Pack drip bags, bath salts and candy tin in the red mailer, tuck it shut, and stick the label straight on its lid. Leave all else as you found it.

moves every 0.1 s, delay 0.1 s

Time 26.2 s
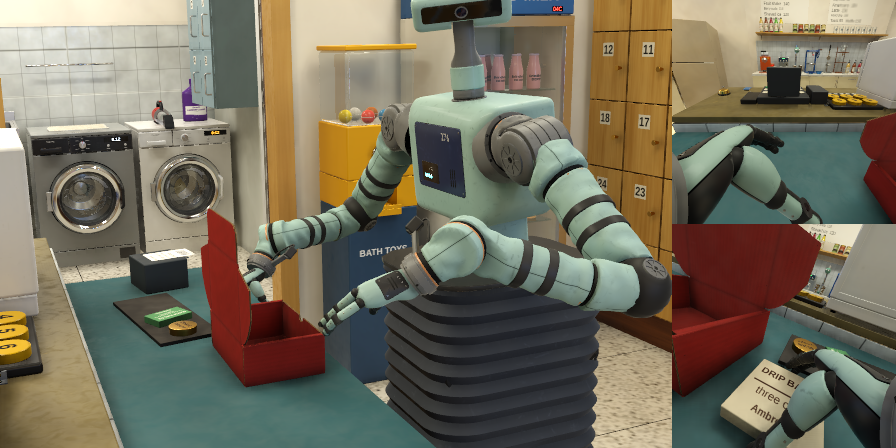C512 R453643672515588455410494458080t513485601i518593602m503594603e517604757 L506601549453571553575500566081t513510603i518411604m503410605e615592549

Rt500511503i500489503m500488502
Ri500490502m500490501
Rt500499500i500504499m500495501
Rt500505501i500492502
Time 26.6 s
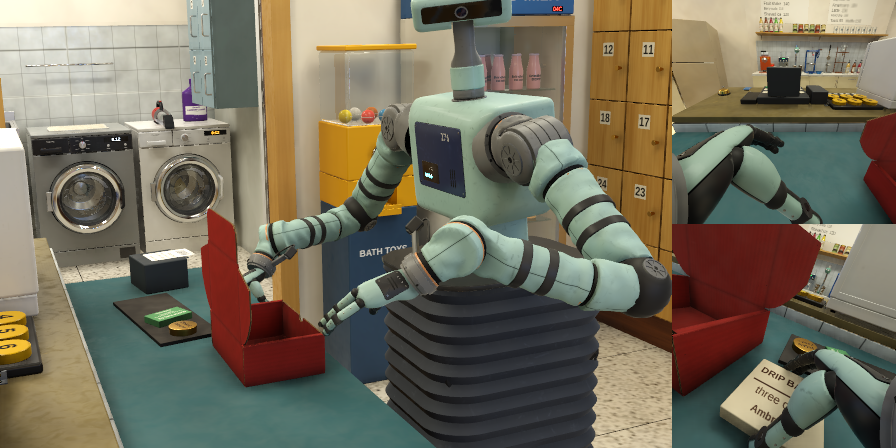C512 R454643672515588455410494458080t513491603i518585604m503585605e517604757 L506601549453571553575500566081t513510603i518411604m503410605e615592549

Rt500517503i499484503m500494501
Rt501527503i499477503m500491501
Ri499480502m500491500
Rt501532503i499476499m500486499
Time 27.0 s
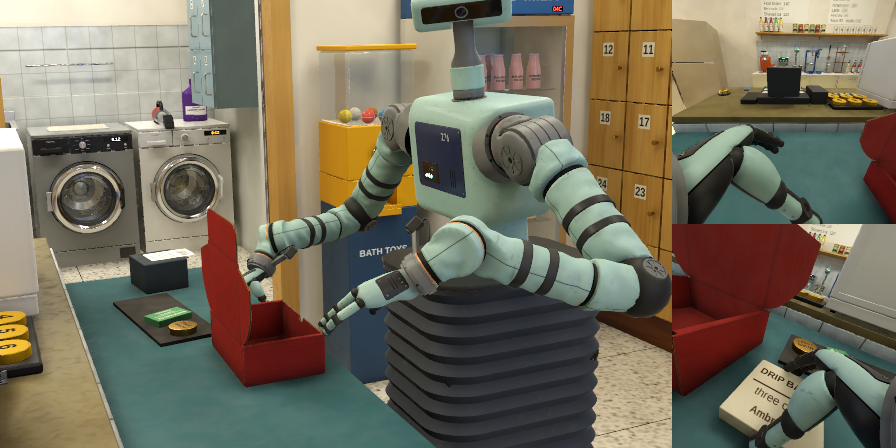C512 R453643672515588455409494458079t513492603i518583605m503583605e517604757 L506601549453571553575500566081t513510603i518411604m503410605e615592549

hold
hold
hold
R500490501
R500480501
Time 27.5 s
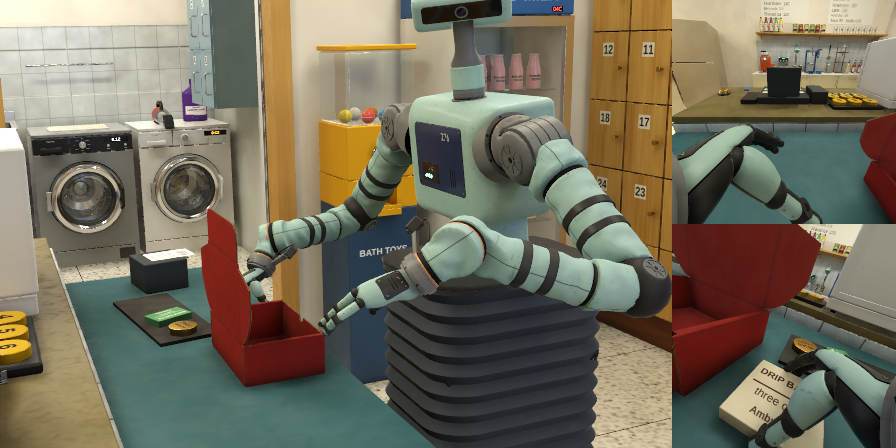C512 R454643672515588455410494458079t513491603i517582604m503582605e516603758 L506601549453571553575500566081t513510603i518411604m503410605e615592549

R501473500
R500469500e494494503
R498462500500501500500e490492503
R498457497500502500500e485489503
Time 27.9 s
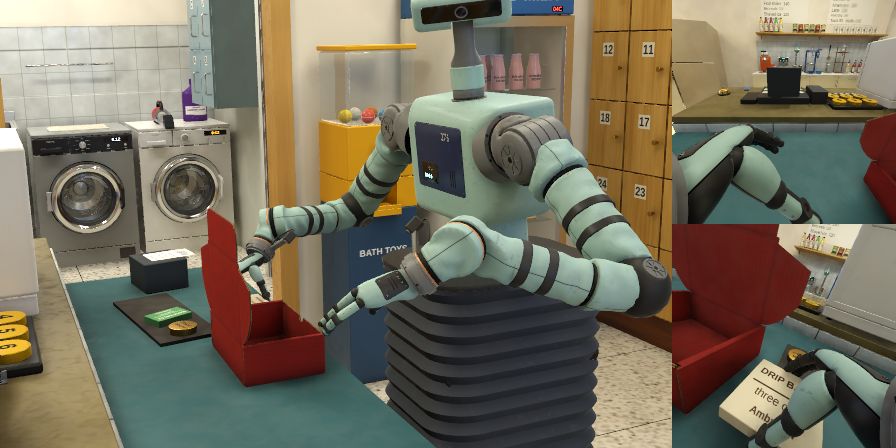C512 R453631672515588455409494458079t513491603i517582604m503582605e513600760 L506601549453571553575500566081t513510603i518411604m503410605e615592550

R500458488500502500500e480492497
R504463476500502500500e477498487
R509479464t500532504i500478501m501488500
R513495456
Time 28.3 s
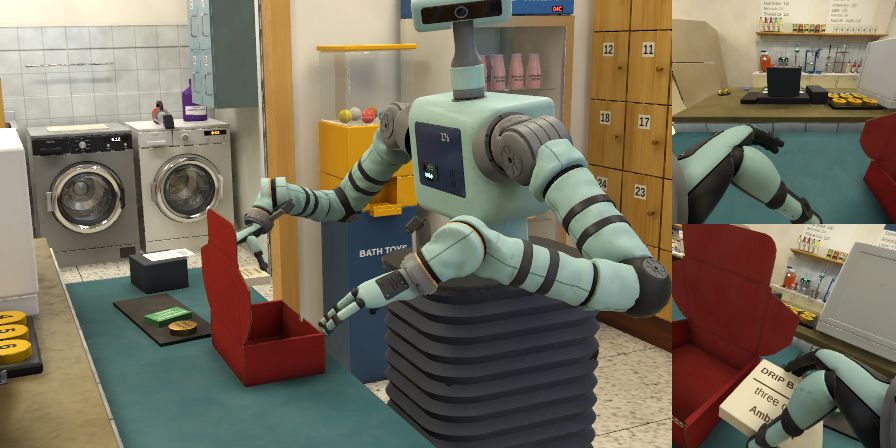C512 R454614665513588455408494461079t513491603i517582604m503582605e504600754 L506601550453571553575500566081t513510603i518411604m503410605e615592549

R516503452
R517504452499501501500
R517504452
R517504453
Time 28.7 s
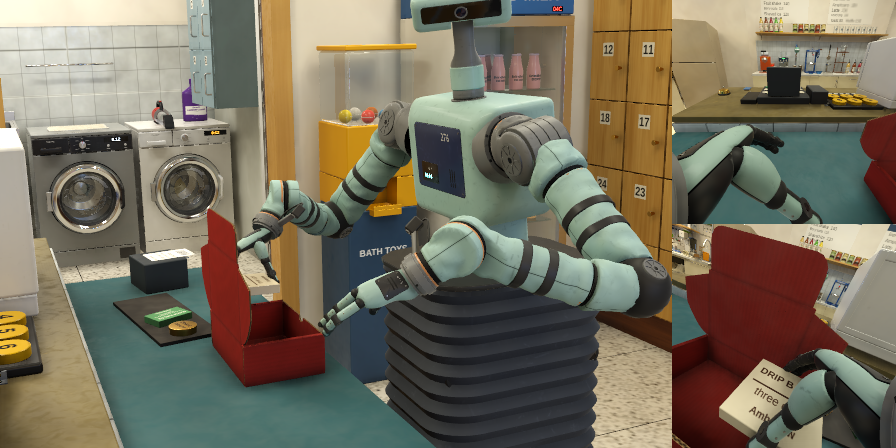C512 R461616643512588454408493462080t512490603i518583605m504583605e501607735 L506601549453571553575500566081t513510603i518411604m503410605e615592549

R516504455
R514504458
R511503468
R508501479
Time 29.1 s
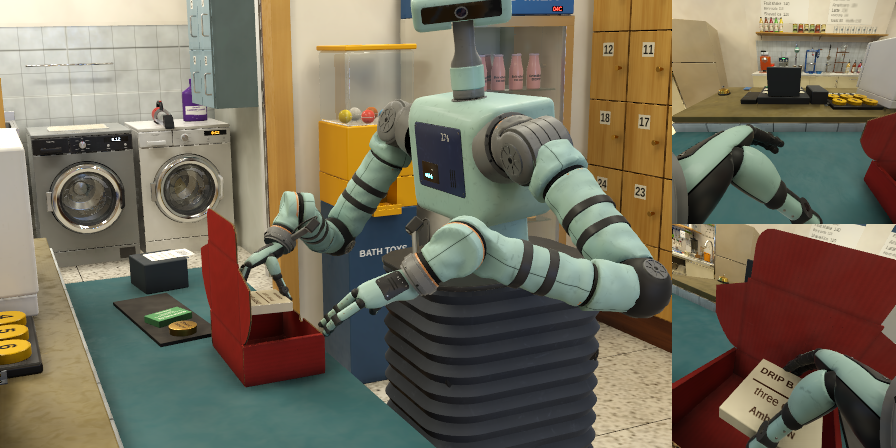C512 R468619624512588455408493462080t512490603i518583605m504583605e502611718 L506601549453571553575500566081t513510603i518411604m503410605e615592549

R505500491
R502499499
hold
Rt502533503m499488499
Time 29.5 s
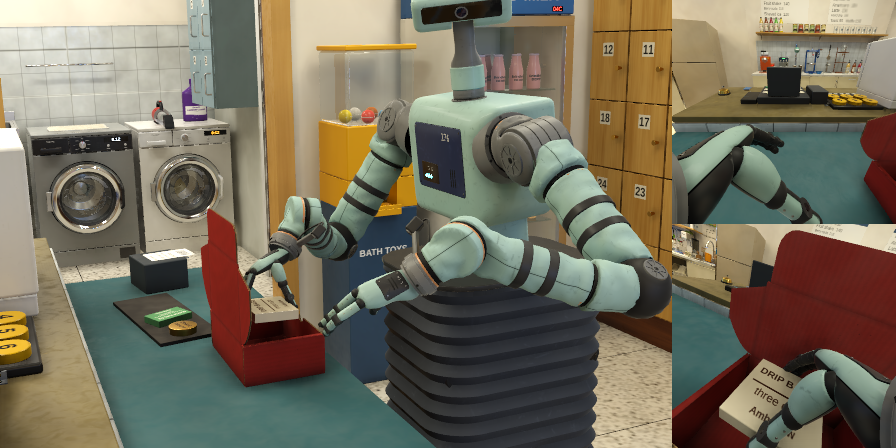C512 R469619620512588454408493462080t512490603i518583605m504583605e503612716 L506601549453571553575500566081t513510603i518411604m503410605e615592550

hold
hold
hold
R500499502
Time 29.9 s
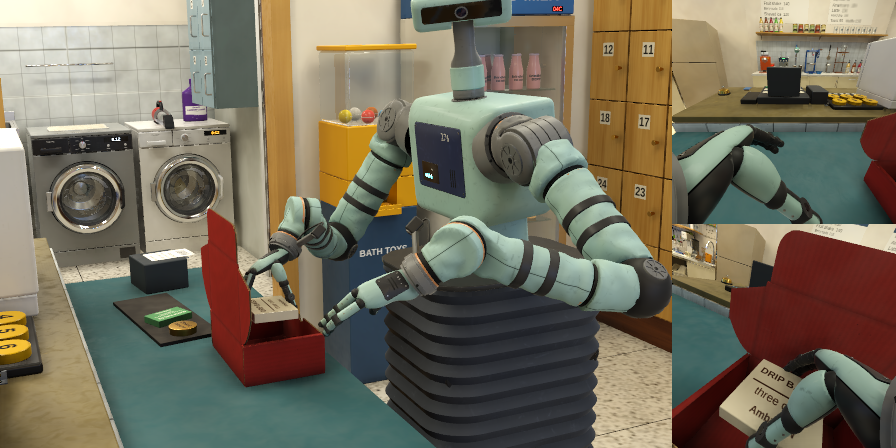C512 R469619620512588454408493462079t513491604i518583605m503583605e503612716 L506601549453571553575500566081t513510603i518411604m503410605e615592550

hold
hold
hold
R500507500
R500517498
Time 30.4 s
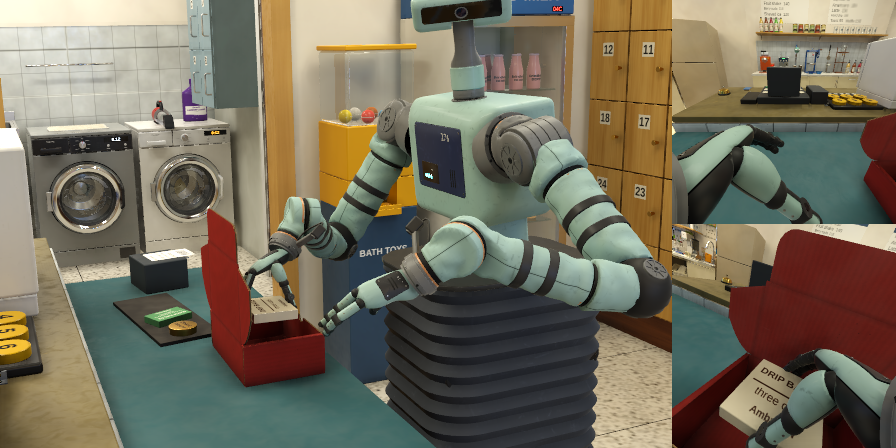C512 R469620620512588454408493462079t513491604i518583605m503583605e503612716 L506601549453571553575500566081t513510603i518411604m503410605e615592550

R501526497
R501530497
R501527497
R501523498
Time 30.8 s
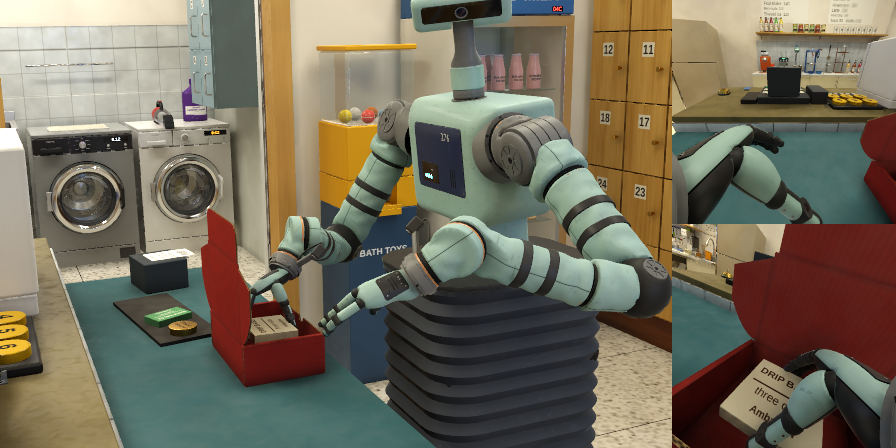C512 R469632618512588454408493462079t513491604i518583605m503583605e506613717 L506601549453571553575500566081t513510603i518411604m503410605e615592549

R501517499t500531503m500487500
R501512500
R501510500e499499500
R501509500t500524503i500482501m500490500
